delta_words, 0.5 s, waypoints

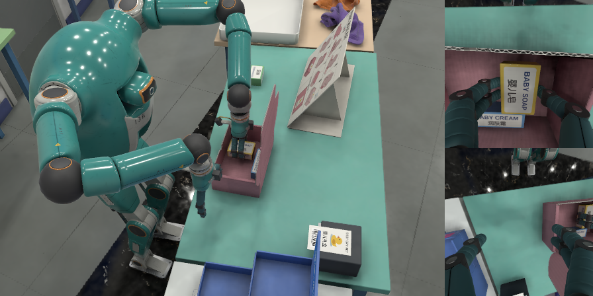R -97 982 708, 5 99 16, 28 -17 94, 109, tips 0 -64 146, 12 62 147, -12 62 147. L -2 1097 973, 1 100 0, 26 -1 96, 51, tips 0 35 145, 12 -34 146, -12 -34 146. Base. Camera 1139, -5 75 66, 100 6 0

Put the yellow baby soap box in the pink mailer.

R right 0 open 1t500499500i500500500m500500500 L down 15 tipaway 0 close 15t500491499i500508499m500508499 B500500500
